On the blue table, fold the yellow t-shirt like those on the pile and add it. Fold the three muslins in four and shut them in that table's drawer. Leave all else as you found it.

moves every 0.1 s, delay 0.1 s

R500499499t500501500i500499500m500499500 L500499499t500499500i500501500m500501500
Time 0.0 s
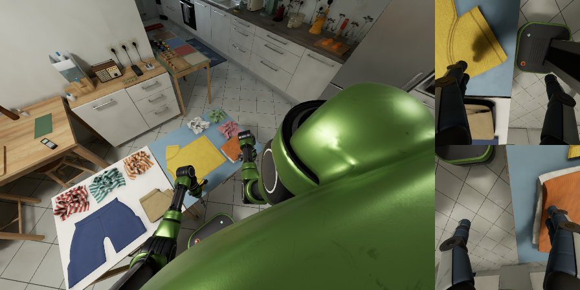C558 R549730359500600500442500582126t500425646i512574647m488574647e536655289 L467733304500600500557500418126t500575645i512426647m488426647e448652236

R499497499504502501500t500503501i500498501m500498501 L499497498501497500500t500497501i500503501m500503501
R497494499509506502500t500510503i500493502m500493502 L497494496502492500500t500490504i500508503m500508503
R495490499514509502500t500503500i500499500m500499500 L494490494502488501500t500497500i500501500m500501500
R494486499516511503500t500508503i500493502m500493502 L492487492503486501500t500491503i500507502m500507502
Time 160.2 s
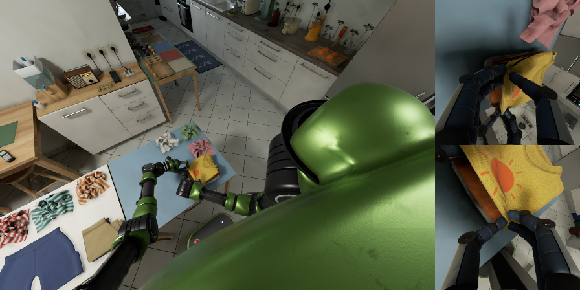C558 R467723320536582544587454514000t500491643i512508645m488506645e545655273 L449722346553582522566444550003t500510643i512491645m488490645e433644253

R499503498t500518491i500485494m500486493 L499502498t500481490i500515493m500515493
R498504498t500518490i500485493m500485492 L498503498i500515493m500516493
R498504497t500516492i500487494m500486494 L497503498m500515493
R498503497t500512494i500490495m500489495 L498502498t500484492i500514494m500514494
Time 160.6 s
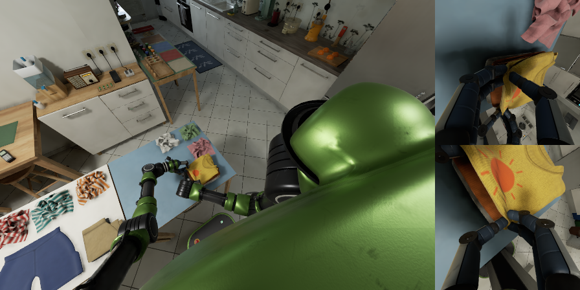C558 R467724319536582544587454514000t500493642i512508645m488506645e544655273 L448723345553582522566444550001t500509643i512491645m488491645e433644253

Rt500510495i500491496m500491496 L498501498i500513494m500513494
R499500498t500507498i500494498m500495498 Lt500489495i500509496m500509496
R499499498t500498501i500502500m500503500 L499499498t500499500i500499500m500501500
Rt500492502i500507501m500509501 Lt500506502i500494501m500494501
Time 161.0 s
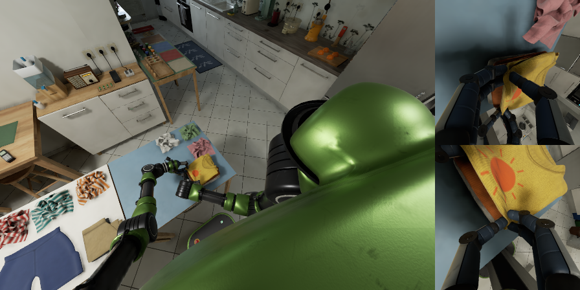C558 R466724319536582545587454514000t500492643i512508645m488506645e544655274 L448724345553582522566444550002t500510643i512491645m488490645e432644254

Rt500491502i500508501m500510501 L499499498t500507503i500493502m500494502
Rt500492502i500507501m500509502 Lt500507502i500493501m500494501
R500500499t500494501i500506501m500506501 Lt500506501i500494501m500495501
R500499499i500503500 L500499499i500497500m500497500
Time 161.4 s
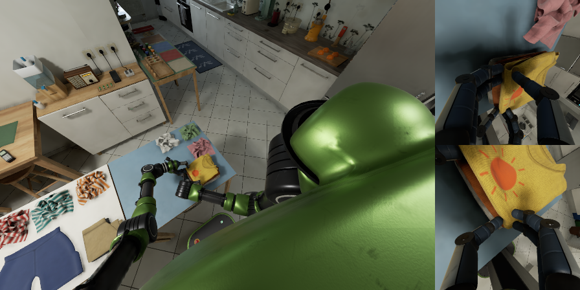C558 R466724319536582544587454514016t500483645i512516646m488516646e544655274 L447724345553582522566444550016t500517646i512484647m488484647e432644253

R499499498t500496500i500504500m500504500 L499499499t500503500i500497500m500497500
L499498498t500503500i500497500m500497500
R498499497t500497500i500504500m500503500 L498498498t500503500i500497500m500496500
R495499496i500502500 L495498496
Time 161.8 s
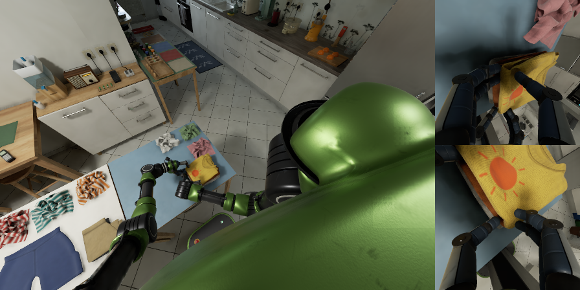C558 R466724318536582544588454514025t500478646i512520647m488520647e543655274 L447724345553582522566444550024t500521646i512480647m488480647e432644253

R491498493t500498500i500502500m500502500 L492497494t500502500i500497500
R486496490 L488496490i500498500
R483495488t500498500i500502500m500502500 L485495488t500502500i500498500m500498500
R483493488m500502500 L484494488
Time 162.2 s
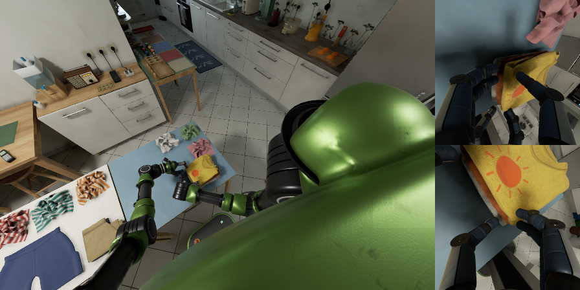C558 R462723316536582544587454514029t500476646i512522647m488522647e541655274 L444723343553582522566444550029t500524646i512477647m488478647e431645252

R487492491 L485493489i500499500
R492489496498503504500 L488490493498498503500
R497485501496505507500i500501500 L491487497495495506500t500501500i500499500
R502480507494507510500 L492481502493493508500
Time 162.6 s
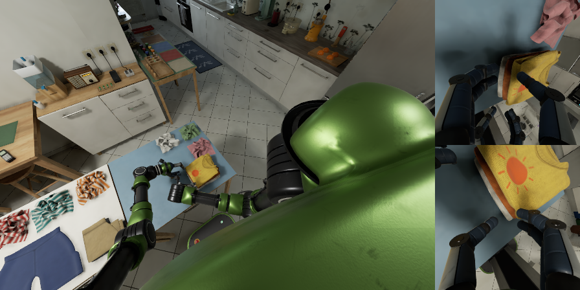C558 R458721314535583543589455513032t500475646i512524647m488524647e538655275 L439721340551583522566445551032t500525646i512476647m488476647e431646248

R504474510493507511500 L491476505493493509500
R506469515493507511500 L490472508493493510500
R506466518493507511500t500499500m500501500 L489470510492493510500m500499500
R506464521493508510500 L488468512492493510500
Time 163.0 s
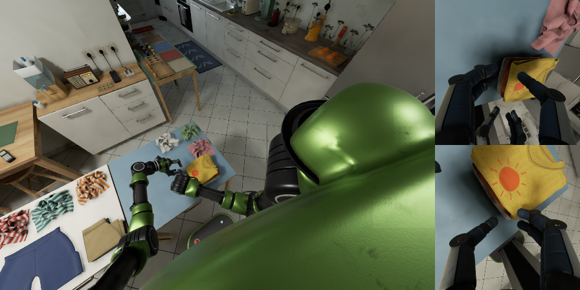C558 R459712318528590534594468509032t500475646i512524647m488524647e542655274 L435713342541589519567457561033t500526646i512476647m488476647e434648244

R507464522494508510500 L489467513492493510500
R508466523494508510500 L490468513492493510500
R509468525494508510500 L492469512493492510500
R510470528494509509500 L495471512494492508500
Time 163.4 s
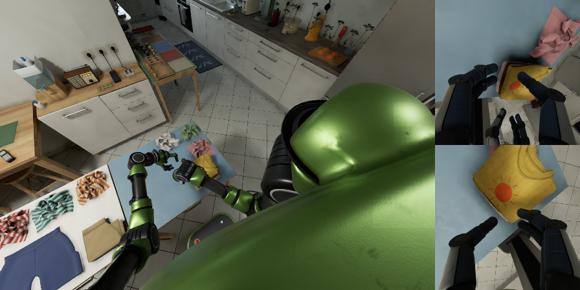C558 R461701325519595524598479502033t500474646i512524647m488525647e544655272 L431703346529595513566471570033t500526646i512476647m488475647e435648245

R512472532495510507500 L497472512495492507500
R515473539496511506500 L500472514496492506500
R518474546496512505500 L503472515496492506500
R521474552496512505500 L506471517497491506500
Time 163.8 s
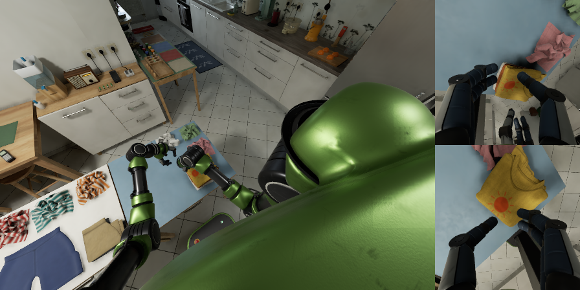C558 R465692336513598516599488492034t500474646i512524647m488525647e541655272 L430694350520598509561480577033t500526646i512476647m488475647e435647249

R524474557497512505500 L508471518497491506500
R526475560497512505500 L510472519497491505500
R528476561497512504500 L511472519497491505500
R527477560496512504500 L512474518496491505500
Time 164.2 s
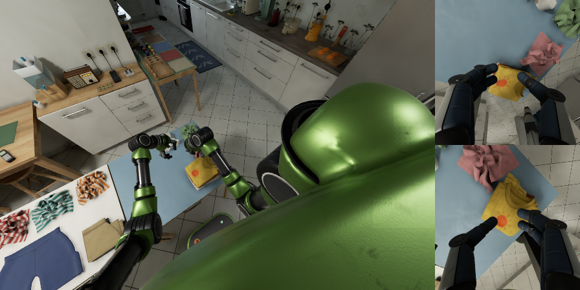C558 R472684355509599510598493479034t500474646i512524647m488525647e535655278 L432685356513599507554487583033t500526646i512476647m488475647e437645254

R526478558496512504500 L512475518496492506500
R524480554496512505500 L511478516496492506500
R522482549496512505500 L510480515497492506500
R519484541497513505500 L509483511497491505500
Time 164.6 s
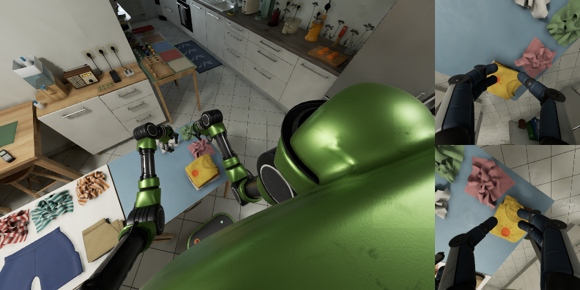C558 R481677372505600504594497466034t500474646i512524647m488525647e529653289 L436677360506600503546494589033t500526646i512476647m488475647e438641259

R515487531497512504500 L507486509497492505500
R509491519498508503500 L505490505498494504500
hold
hold
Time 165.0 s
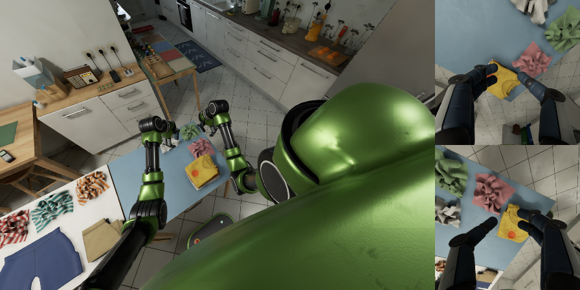C558 R485673382500600500589500455034t500474646i512524647m488525647e528651298 L438673364500600500538499592033t500526646i512476647m488475647e440638263

L499499498
hold
hold
hold
hold
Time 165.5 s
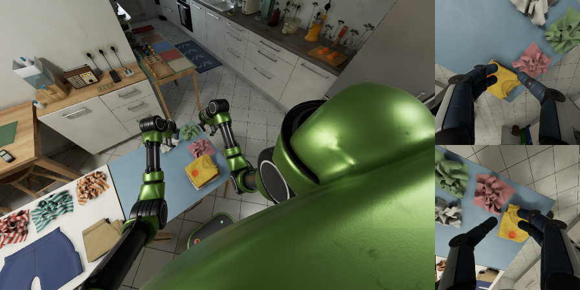C558 R485673382500600500589500454034t500474646i512524647m488525647e528651299 L438673364500600500538500593033t500526646i512476647m488475647e441638263

R500503498e500503501 L500503498e499503501
R500509498e500510501 L500509498e499509501
R500517498e500518501 L500517498e499517501
R500525499e500524500 L500525499e499523501
R500532499e500527499 L500532499e499526500
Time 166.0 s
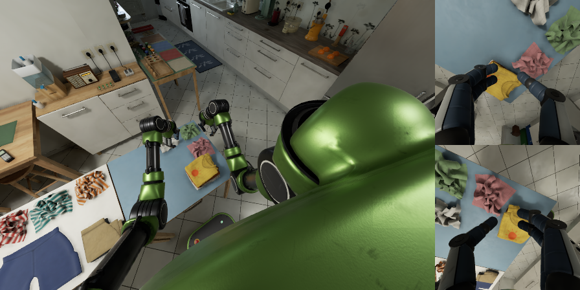C558 R487678381500600500589500454034t500474646i512524647m488525647e529655298 L439677363500600500538500592033t500526646i512476647m488475647e442642262

R500531499e500527499 L500531499e499527500
R500529498e500527500 L500529498e499526501
R500526498e500527501 L500526498e499526501
R500526498e500527501 L500526498e499526501
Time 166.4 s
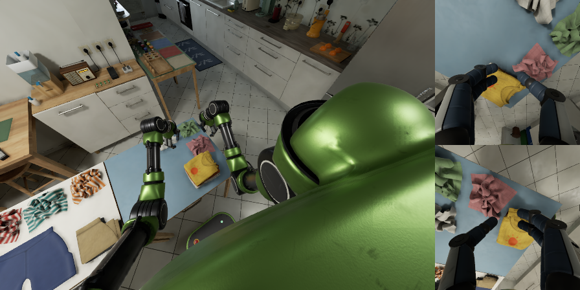C558 R485677383500600500589500453034t500474646i512524647m488525647e527653298 L438677364500600500539500592033t500526646i512476647m488475647e440640264

R500525499e499527501 L499526498e499526501
R500525499e499527502 L499525499e499526502
R500527499e499527501 L499527499e499527501
R500526499e499527501 L500526499e499526502
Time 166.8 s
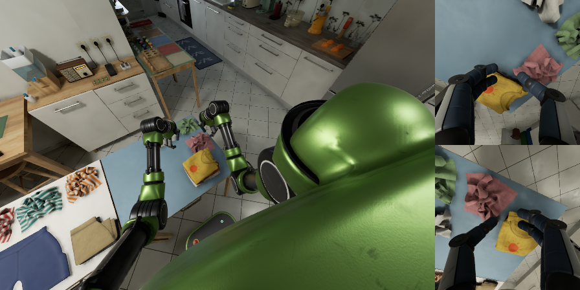C558 R486676382500600500589500454034t500474646i512524647m488525647e528653297 L438676363500600500538500592033t500526646i512476647m488475647e440640263

R500526498e500527501 L500526498e499526501
R500524498e499526501 L500524498e499526501
R499520498e499526503 L500520498e499525502
R499513499e499519503 L500513499e499518503
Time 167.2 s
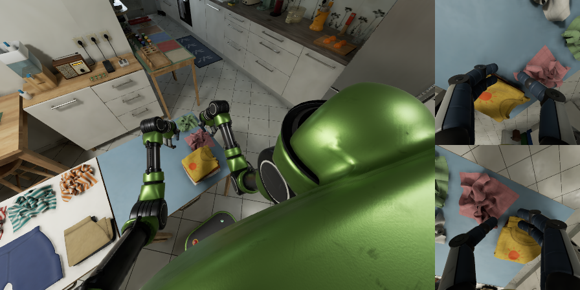C558 R487678381500600500589500455034t500474646i512524647m488525647e530654297 L439678362500600500538500593033t500526646i512476647m488475647e443641261

hold
hold
hold
R500499498
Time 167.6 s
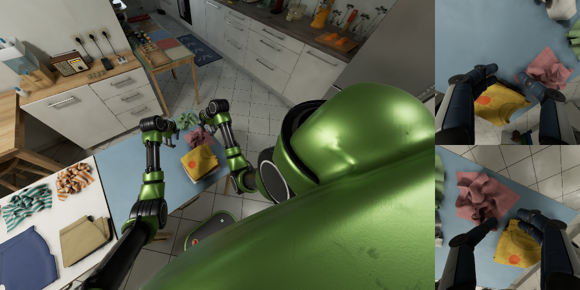C558 R486677380500600500589500455034t500474646i512524647m488525647e529654297 L439676361500600500538500593033t500526646i512476647m488475647e442641261

B504500500
B514500500
L499500499 B528500500
B538500500
